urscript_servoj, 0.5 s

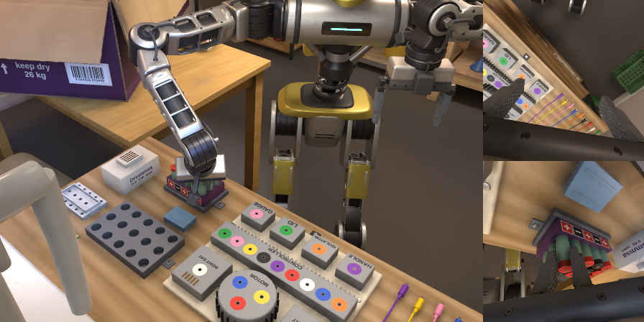R joints 89 56 -114 93 -78 93 25, 350 -332 83, -49 -9 -87, 18 -98 0, 20. L joints 111 33 -89 105 110 -97 74, 392 99 322, 0 0 -100, 0 100 0, 110. Torso joints 419. Base. Camera 1165 -178 797, -79 -5 -62, -8 100 1
servoj([1.5604, 0.9729, -1.9854, 1.6233, -1.3696, 1.6208, 0.4334]) # right
rq_move(210) # right
servoj([1.9354, 0.5739, -1.5475, 1.8325, 1.9262, -1.7010, 1.2876]) # left
rq_move(0) # left
set_torso([0.419])
set_base([0.000, 0.000, 0.0000])

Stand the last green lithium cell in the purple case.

servoj([1.5310, 0.9598, -1.9900, 1.6026, -1.3817, 1.5929, 0.4263]) # right
rq_move(230) # right
set_base([0.000, 0.000, 0.0003])
